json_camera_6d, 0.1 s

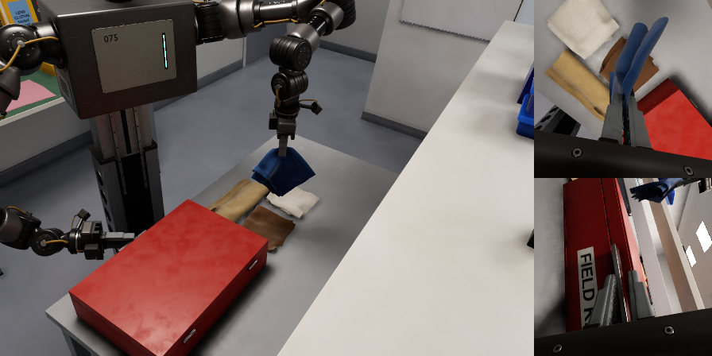R -383 173 1146, 98 1 21, 15 -76 -63, 15. L 44 -78 1178, -7 79 60, 2 61 -80, 4. Base. Camera 941, 7 -80 -60
{"right": {"position": [-0.383, 0.173, 1.146], "rotation": [-0.158, -0.649, 0.744, 0.146, -0.761, -0.632], "gripper": 0.015}, "left": {"position": [0.044, -0.078, 1.178], "rotation": [0.997, 0.045, 0.055, 0.016, 0.606, -0.795], "gripper": 0.004}, "base": [0.000, 0.000, 0.000]}

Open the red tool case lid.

{"right": {"position": [-0.381, 0.164, 1.138], "rotation": [-0.155, -0.667, 0.728, 0.172, -0.744, -0.645], "gripper": 0.014}, "left": {"position": [0.044, -0.078, 1.178], "rotation": [0.997, 0.044, 0.056, 0.018, 0.606, -0.795], "gripper": 0.002}, "base": [0.000, 0.000, 0.000]}
